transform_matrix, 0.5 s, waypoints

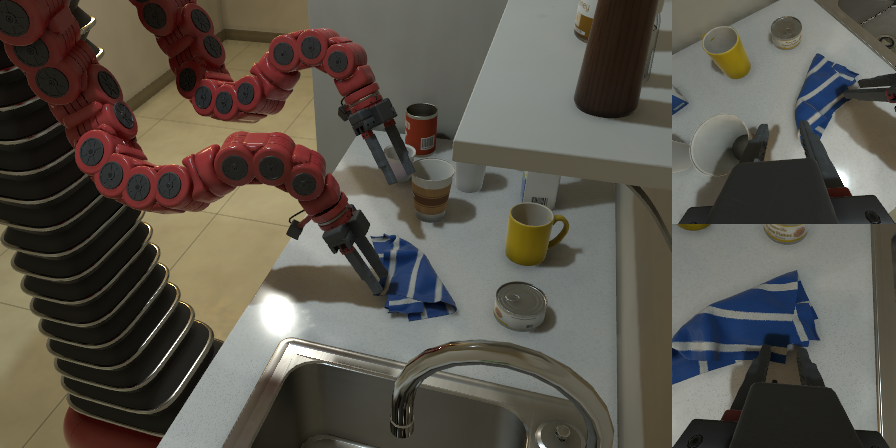R 695 -162 949, 52 2 -85, 4 -100 0, 32. L 685 25 1056, 54 -29 -79, -48 -88 -1, 38. Camera 931 -994 1703, -28 76 -59, 95 32 -4
right matrix: 0.854 0.037 0.518 0.695 0.032 -0.999 0.018 -0.162 0.519 0.001 -0.855 0.949; gripper: 0.032
left matrix: 0.692 -0.483 0.536 0.685 -0.388 -0.875 -0.289 0.025 0.609 -0.008 -0.793 1.056; gripper: 0.038

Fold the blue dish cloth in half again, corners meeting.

right matrix: 0.853 0.035 0.520 0.696 0.030 -0.999 0.018 -0.163 0.520 0.000 -0.854 0.950
left matrix: 0.682 -0.613 0.398 0.663 -0.531 -0.790 -0.306 -0.019 0.502 -0.003 -0.865 0.955
